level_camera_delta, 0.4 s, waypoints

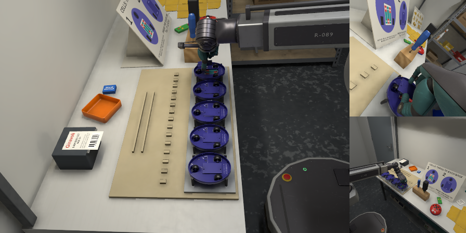R 44 700 1000, -1 100 0, 8 0 100, 10, tips 17 25 104, 17 69 105, 7 33 73, -8 29 67, -17 31 59. Base. Camera 778, -7 69 72, 100 10 0

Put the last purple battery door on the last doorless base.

R541509516500500499490t500503498i501496498m500500500r500500499l501500501 B500500500
